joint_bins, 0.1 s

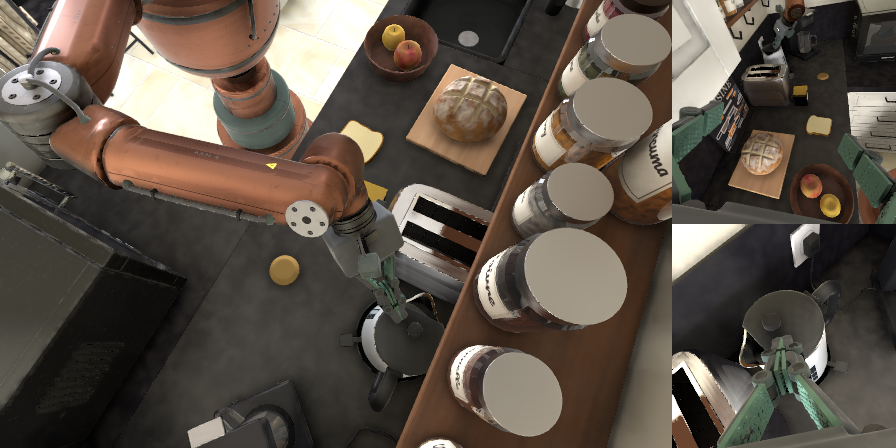R joints 71 91 -69 75 -112 60 54, 656 -689 244, 49 -47 -74, -70 -72 0, 0. L joints 63 39 -3 106 102 -91 140, 575 60 474, 8 -88 -48, -90 14 -41, 138. Torso joints 453. Camera 608 -750 838, -13 28 -95, 96 26 -6

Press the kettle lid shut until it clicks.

127 127 128 128 128 127 129 0 128 128 128 128 128 128 128 255 128
